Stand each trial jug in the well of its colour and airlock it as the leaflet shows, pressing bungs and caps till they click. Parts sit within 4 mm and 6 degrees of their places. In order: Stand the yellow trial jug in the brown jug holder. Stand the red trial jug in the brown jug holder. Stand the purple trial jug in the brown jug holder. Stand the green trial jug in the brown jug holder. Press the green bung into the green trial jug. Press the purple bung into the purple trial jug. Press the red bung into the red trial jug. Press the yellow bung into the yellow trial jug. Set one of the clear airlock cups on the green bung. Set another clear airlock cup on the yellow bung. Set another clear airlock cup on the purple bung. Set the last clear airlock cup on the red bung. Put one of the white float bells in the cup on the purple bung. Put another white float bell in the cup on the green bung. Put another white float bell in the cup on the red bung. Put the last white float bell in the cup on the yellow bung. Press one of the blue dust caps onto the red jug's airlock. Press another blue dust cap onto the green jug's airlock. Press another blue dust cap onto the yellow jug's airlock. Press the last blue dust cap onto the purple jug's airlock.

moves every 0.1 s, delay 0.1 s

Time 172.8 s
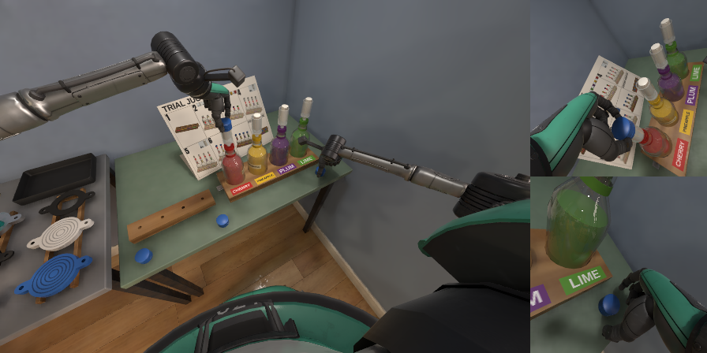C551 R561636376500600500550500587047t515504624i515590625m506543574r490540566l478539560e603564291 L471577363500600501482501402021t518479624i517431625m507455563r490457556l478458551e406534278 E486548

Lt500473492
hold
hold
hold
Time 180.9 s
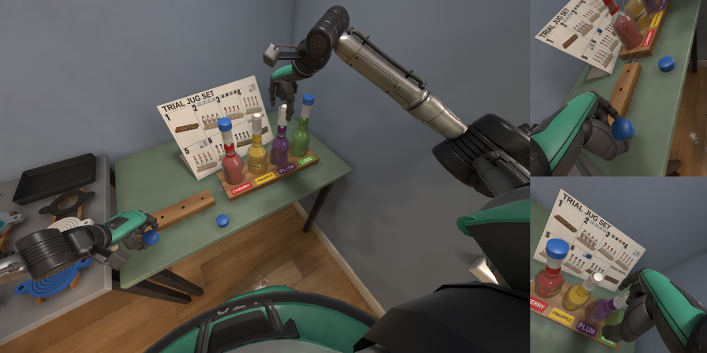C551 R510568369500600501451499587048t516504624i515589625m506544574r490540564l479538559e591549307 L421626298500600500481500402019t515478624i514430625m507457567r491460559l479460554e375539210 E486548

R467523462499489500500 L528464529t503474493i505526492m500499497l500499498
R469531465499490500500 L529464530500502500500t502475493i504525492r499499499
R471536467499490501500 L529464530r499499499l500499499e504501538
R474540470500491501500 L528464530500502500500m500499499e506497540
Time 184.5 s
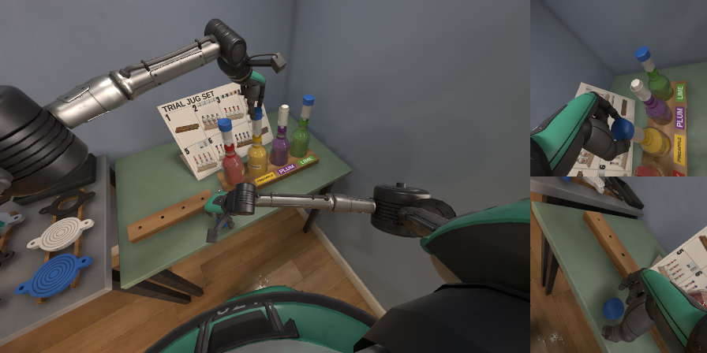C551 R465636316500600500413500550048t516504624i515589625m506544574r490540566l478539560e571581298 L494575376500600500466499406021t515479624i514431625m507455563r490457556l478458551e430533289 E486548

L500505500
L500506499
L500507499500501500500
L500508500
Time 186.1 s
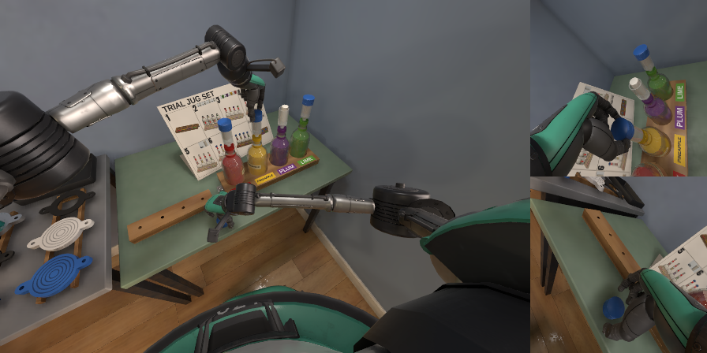C551 R465640318500600500414500550036t516512624i515581625m506544574r490540566l478539560e571582297 L494576376500600500466500406023t514480624i514429626m507455563r490457556l478458551e429535289 E486548

R500505501t500509500i500489500 Lt500502500i500499500
Rt500508500i500495500 Lt500502500i500498500
R500500499t500499500i500498500 L499494498t500507500i500491500m500501504r500501502l500501502
Rt501506499i501490498m500500499r500500499l501500499 L495485496500499500500t501511500i501487500m500502507r500500504l500501503
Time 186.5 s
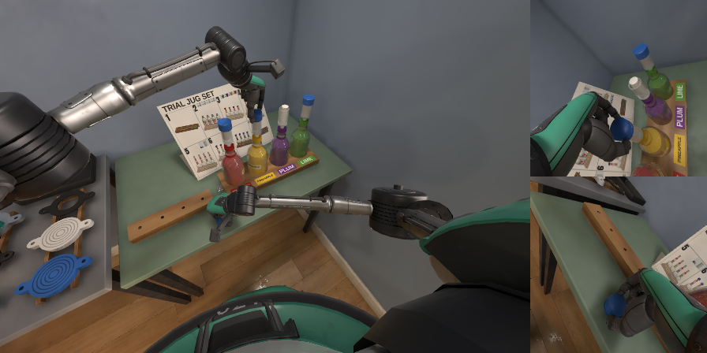C551 R465642318500600500413500550022t515521624i515572626m506544574r490540566l478539560e571583297 L494577376500600500466500406026t514482624i514427626m507455563r490457556l478458551e429535289 E486548

R502494502500501500500t502517496i503479494m501500497r500500497l501500497 L488477491500497500500t501513500i501486500m500502507r500501504l501503504
R508482505500502500500t503527492i504472490 L478475484499495500500m499500506l501501505
R516469510500504500500i503475491m500500497r500500497l501500497 L470478478499494500500t500504500m499499505r500503504
R525462515500506500500t502528492i503473491m500500497r500500497 L465486473500493500500r500502504l500500503e460493483
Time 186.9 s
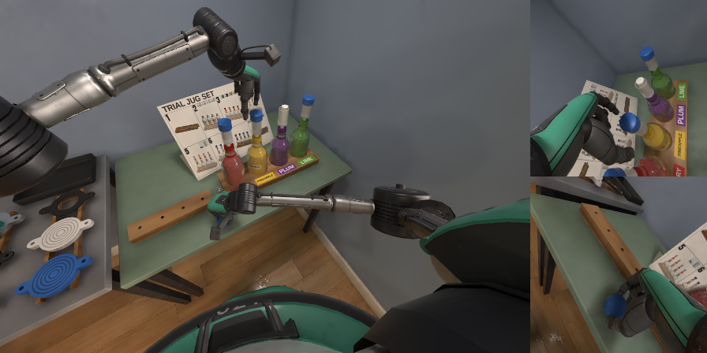C551 R468637320500600500415500552020t515521624i515569625m507544571r490540563l479539557e574580298 L487568371500600500471500404046t515496624i515411626m506457572r490458561l479461557e419531286 E486548

R530459520500508500500m500500497l501500498 L463492471500493500500
R531458522500508500500i505473491m500500497r500500497l500500498 L463495471499493500500r500500502l500500502
R530457524500508499500e523475506 L464495472498492500500
R530457525499509499500m500500497r500501497l500500498 L465496474499492500500r500500501
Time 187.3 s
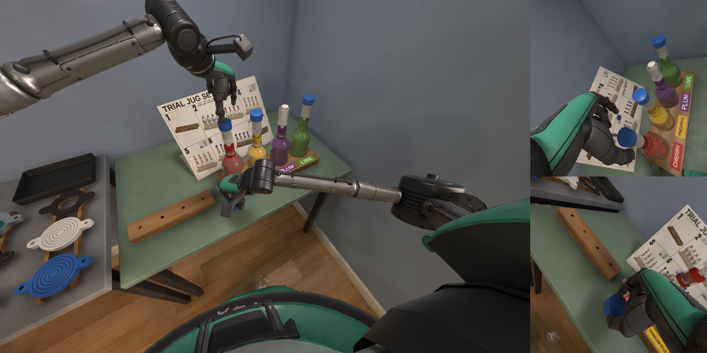C551 R478622327499600500420499560020t515521624i515569625m507544568r490540560l479539554e583574299 L474564360500600501480501402047t515496624i515411626m506456574r490460565l479461559e406530279 E486548

R529456526499509500500 L472496480499494500500
R527457526500508500500m500500497l500501498 L486499489
R526457528500508499500 L497500497
R525457529499509499500t504528491m500501498r499501499l500501499
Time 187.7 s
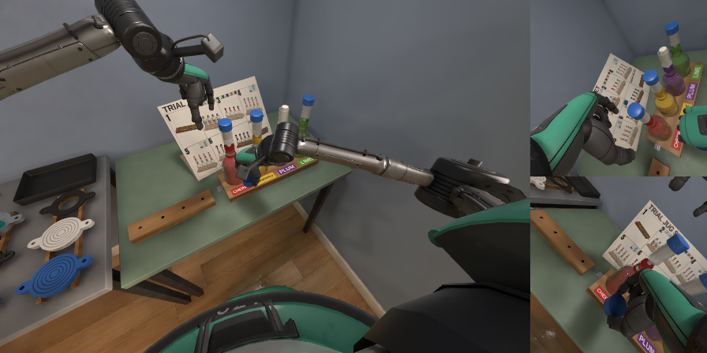C551 R492601339499600500429499570020t514521624i517569625m507544564r490540557l479540552e592563302 L463563352500600500488500401047t515496624i515411626m506456574r490460566l478461560e397530271 E486548

R524457530500509500500
R522457530500509500500
R520457531500509500500t504527492r500502499l500501499
R520458533500509499500
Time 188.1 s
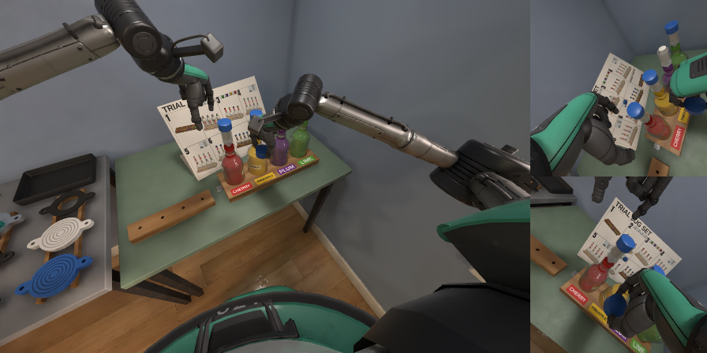C551 R501583352499600500439500579020t514522624i517569625m507545563r490541557l478541551e594555304 L463563352500600499488499401047t515496624i515411626m506456574r490460566l478461560e397530271 E486548

R521465537500509499500e496483509
R521477544500511500500e494486509
R521487550500512500500
R519491552501512500500
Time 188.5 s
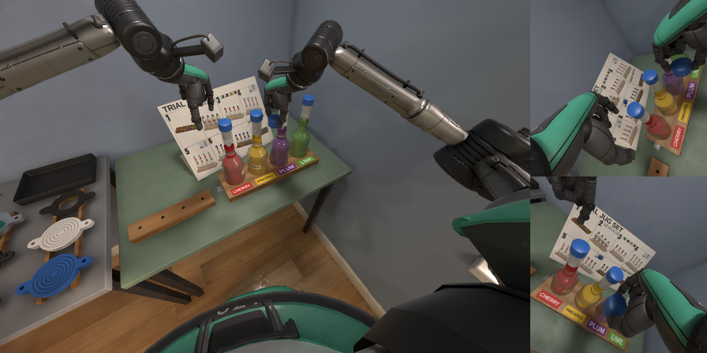C551 R509571366500600499450500586020t515522624i517569625m507545563r490543556l478541551e592550306 L463563352500600499488499401047t515496624i515411626m506456574r490460566l478461560e397530271 E486548

R515494548501511500500
R510500538501509499500t505528492
R506504525501506499500
hold
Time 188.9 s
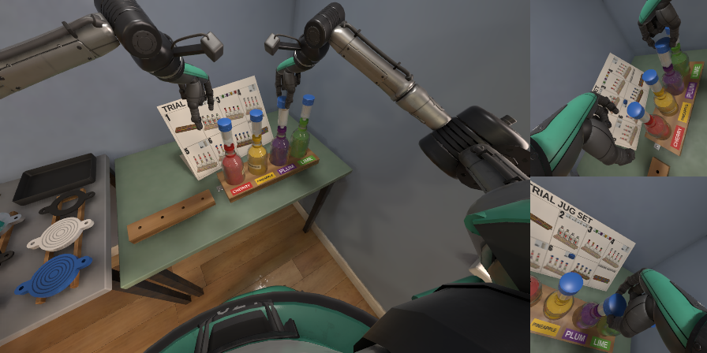C551 R516569387500600499465501594021t516522624i517569625m507545563r490543556l478541551e584548311 L463563352500600499488499401047t515496624i515411626m506456574r490460566l478461560e397530271 E486548

R501501502
hold
hold
R499500500
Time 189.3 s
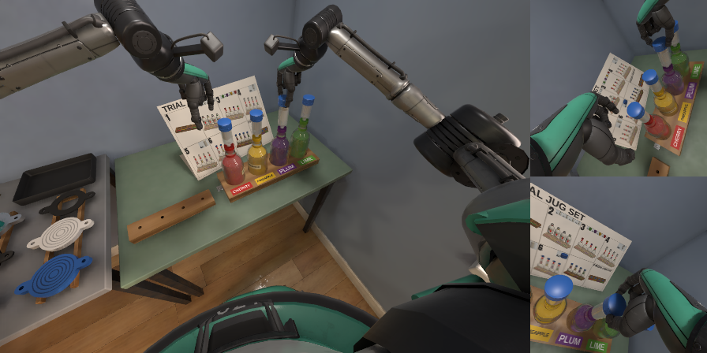C551 R516569389500600500466500594021t517522624i517569625m507545563r490543556l478541551e584548311 L463563352500600499488499401047t515496624i515411626m506456574r490460566l478461560e397530271 E486548

hold
R500501500
R502501500
R502503500
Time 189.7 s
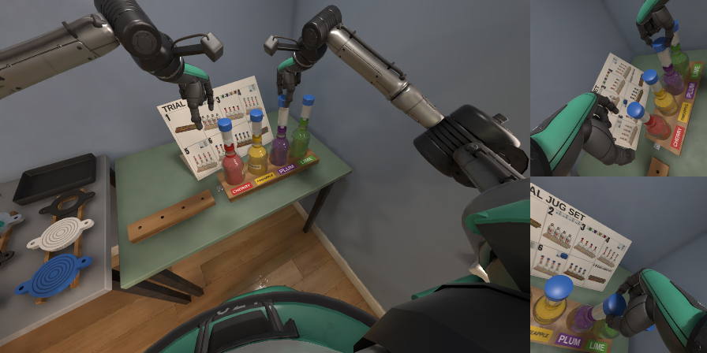C551 R516570389500600500466500594021t517522624i517569625m507545563r490543556l478541551e584548311 L463563352500600499488499401047t515496624i515411626m506456574r490460566l478461560e397530271 E486548

R500504500
R500506500
R500506500
R500506500
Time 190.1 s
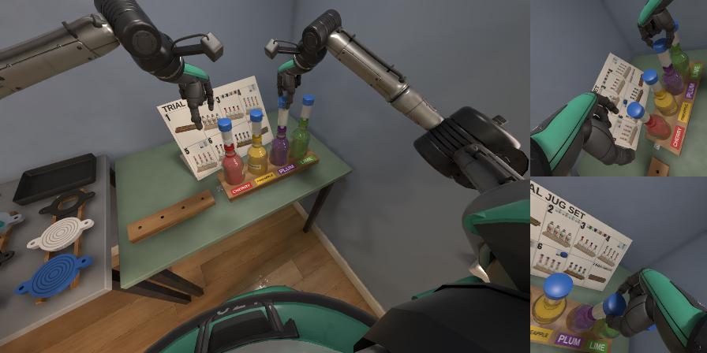C551 R517572389500600500466500594021t517522624i517569625m507545563r490543556l478541551e585549311 L463563352500600499488499401047t515496624i515411626m506456574r490460566l478461560e397530271 E486548

R500505500
R500505499
R500505499
R500506500
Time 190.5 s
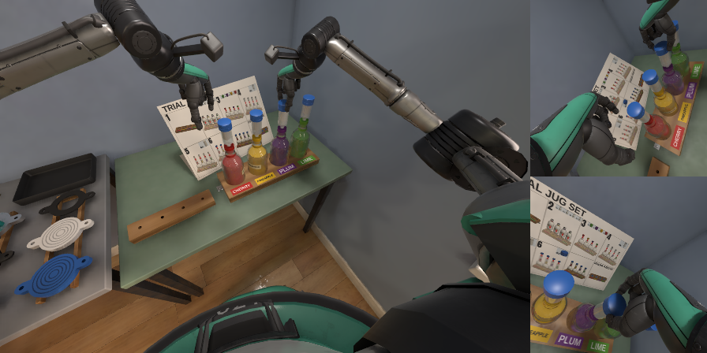C551 R517574389500600500466500594021t517522624i517569625m507545563r490543556l478541551e585550311 L463563352500600499488499401047t515496624i515411626m506456574r490460566l478461560e397530271 E486548

R500506500
R500507500
R500507499
R500499500
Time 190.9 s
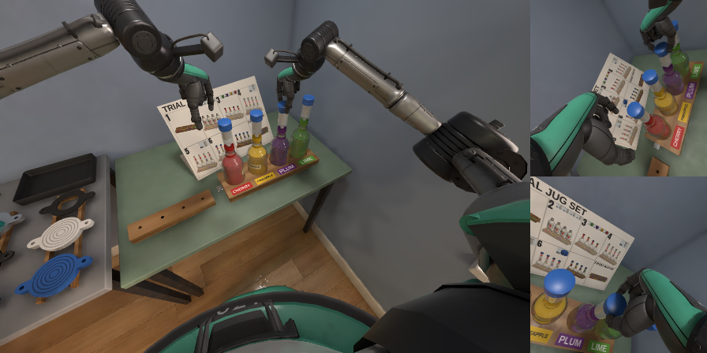C551 R516575389500600500466500594020t517522624i517569625m507545563r490543556l478541551e585550311 L463563352500600499488499401047t515496624i515411626m506456574r490460566l478461560e397530271 E486548

hold
R500501501
hold
hold
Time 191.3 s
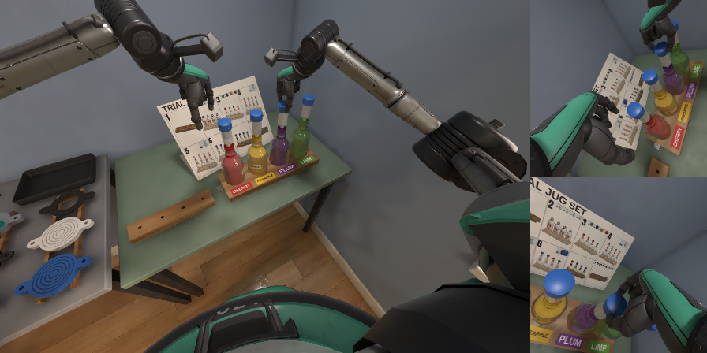C551 R516575389500600500466500594021t517522624i517569625m507545563r490543556l478541551e585550310 L463563352500600499488499401047t515496624i515411626m506456574r490460566l478461560e397530271 E486548

hold
hold
R500502500
R500504500
R500506499
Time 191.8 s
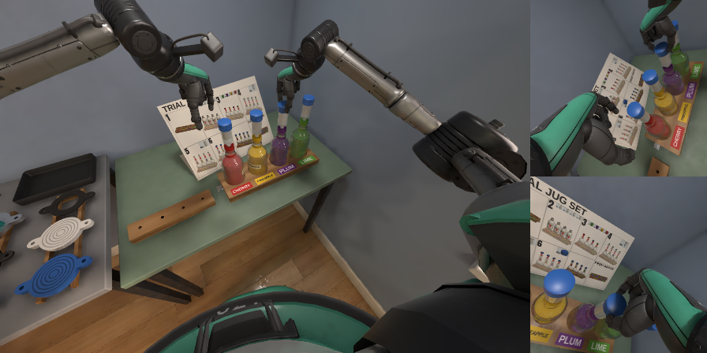C551 R516575389500600500466500594020t517522624i517569625m507545563r490543556l478541551e585550311 L463563352500600499488499401047t515496624i515411626m506456574r490460566l478461560e397530271 E486548

R500508499500501500500
R500510500
R501511500
R500500501499500500500
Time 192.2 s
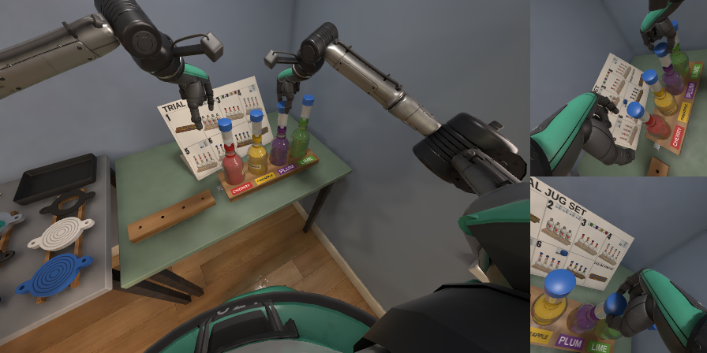C551 R516576389499600501466499594020t517522624i517569625m507545563r490543556l478541550e585551311 L463563352500600500488500401047t515496624i515411626m506456574r490460566l478461560e397530272 E486548

hold
R500499501
Rt501528491
hold
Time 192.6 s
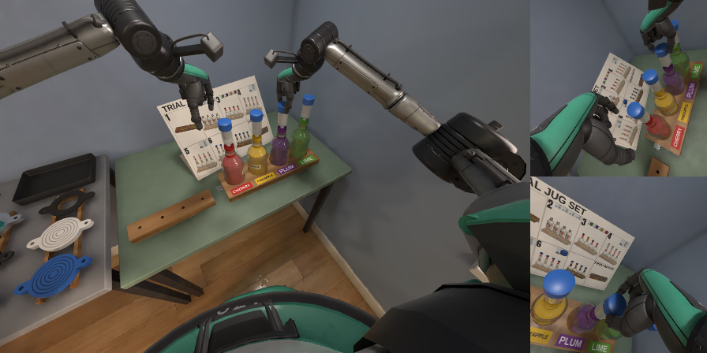C551 R516575389499600500466500594021t517522624i517569625m507545563r490543556l478541551e585551310 L463563352500600499488499401047t515496624i515411626m506456574r490460566l478461560e397530271 E486548

hold
hold
R501500500t502520495i501480494
Rt501506499i500494499
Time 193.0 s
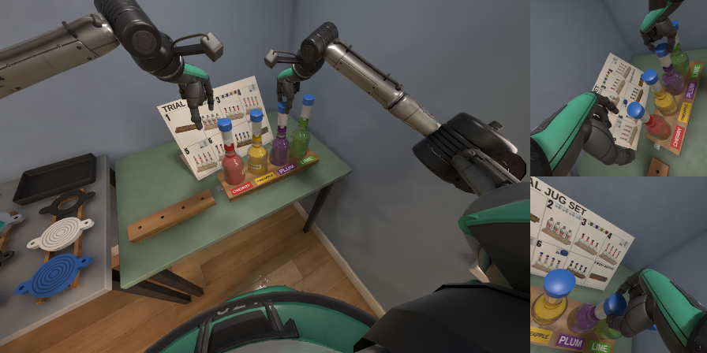C551 R516575389499600500466500594020t516522624i517569625m507545563r490543556l478541551e585551310 L463563352500600499488499401047t515496624i515411626m506456574r490460566l478461560e397530271 E486548

R500500499t500499500i500501500
Rt500499500i501501500
Rt500499500i501501500
R501499500t500498500i501502500
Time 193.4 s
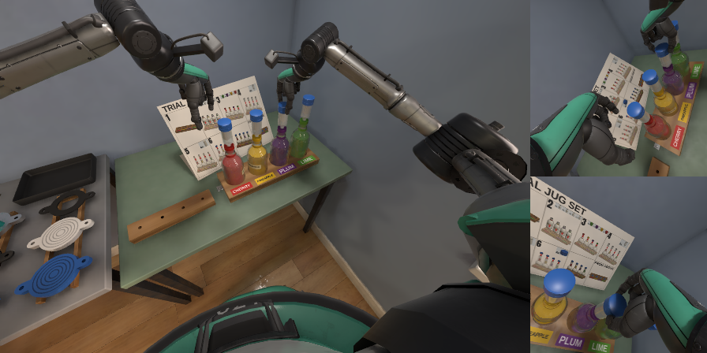C551 R516576389499600500466499594024t516520624i516572625m507545563r490543556l478541551e585551310 L463563352500600499488499401047t515496624i515411626m506456574r490460566l478461560e397530271 E486548

R505490497t500494500i500506500m500499502r500499502l500499501
R512480493t499489500i499512500m500499506r500498504l500499503
R523474486t499486500i498515500r500499503l501498506
R533474480t500490500m500500506r500499506
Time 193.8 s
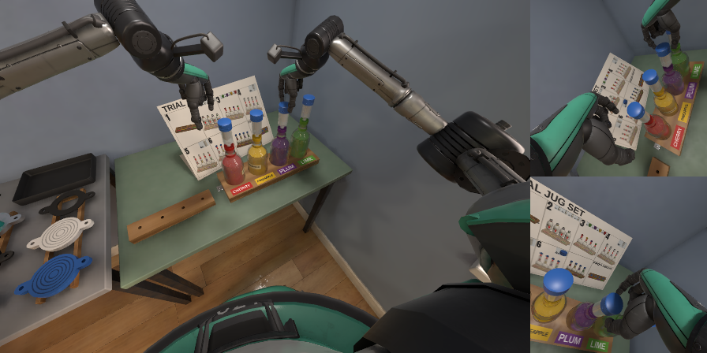C551 R519572388499600501466499594033t516514624i517578626m507544565r490542558l478541552e587549309 L463563352500600499488499401047t515496624i515411626m506456574r490460566l478461560e397530271 E486548

R537476478t500495500m500500506l501500502
R534480480t500499500r500499505l500500502
R521488488r500500502
R507496496r500500502l500500502
